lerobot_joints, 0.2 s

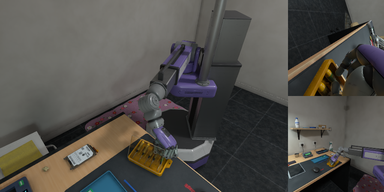R joints -68 90 131 38 -67 -100, 217 681 11, 20 37 -91, -88 47 0, 0, tips 17 34 103, 18 61 105, 7 33 78, -8 30 70, -18 31 63. Torso joints 445. Camera 282 1109 625, 3 -81 -58, -100 -4 1
{"j1.pos": -67.7, "j2.pos": 90.3, "j3.pos": 130.6, "j4.pos": 37.7, "j5.pos": -67.0, "j6.pos": -100.4, "grip.pos": 0, "thumb_x.pos": 16.6, "thumb_y.pos": 33.6, "thumb_z.pos": 103.1, "index_x.pos": 18.4, "index_y.pos": 61.4, "index_z.pos": 104.8, "middle_x.pos": 7.1, "middle_y.pos": 33.0, "middle_z.pos": 77.9, "ring_x.pos": -7.7, "ring_y.pos": 29.8, "ring_z.pos": 70.1, "little_x.pos": -17.7, "little_y.pos": 30.8, "little_z.pos": 62.7, "t1.pos": 444.7}

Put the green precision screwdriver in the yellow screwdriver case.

{"j1.pos": -67.7, "j2.pos": 91.1, "j3.pos": 128.1, "j4.pos": 37.6, "j5.pos": -67.6, "j6.pos": -99.9, "grip.pos": 2, "thumb_x.pos": 18.2, "thumb_y.pos": 31.8, "thumb_z.pos": 104.8, "index_x.pos": 17.7, "index_y.pos": 64.2, "index_z.pos": 106.3, "middle_x.pos": 7.1, "middle_y.pos": 33.1, "middle_z.pos": 77.6, "ring_x.pos": -7.9, "ring_y.pos": 29.6, "ring_z.pos": 69.6, "little_x.pos": -17.3, "little_y.pos": 31.0, "little_z.pos": 63.2, "t1.pos": 444.6}
